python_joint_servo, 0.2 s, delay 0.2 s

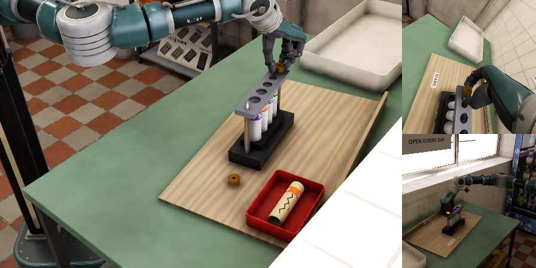R joints 86 47 -83 67 98 -59 -22, 689 -241 178, -1 -1 -100, 79 61 -2, 21, tips 16 28 124, 23 63 125, 7 64 125, -10 40 59, -21 40 54. Torso joints 695. Base. Camera 530 -1220 748, -3 79 -61, 100 -1 -5
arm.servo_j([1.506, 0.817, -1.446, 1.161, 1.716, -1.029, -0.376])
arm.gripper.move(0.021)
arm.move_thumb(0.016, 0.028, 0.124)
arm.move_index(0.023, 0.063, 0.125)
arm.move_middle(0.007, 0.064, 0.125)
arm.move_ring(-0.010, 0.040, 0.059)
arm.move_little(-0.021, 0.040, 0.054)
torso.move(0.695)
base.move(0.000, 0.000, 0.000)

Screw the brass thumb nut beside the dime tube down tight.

arm.servo_j([1.606, 0.827, -1.622, 1.393, 1.185, -1.054, 0.726])
arm.gripper.move(0.006)
arm.move_thumb(0.016, 0.042, 0.120)
arm.move_index(0.022, 0.056, 0.123)
arm.move_middle(0.005, 0.057, 0.123)
arm.move_ring(-0.011, 0.042, 0.056)
arm.move_little(-0.021, 0.041, 0.052)
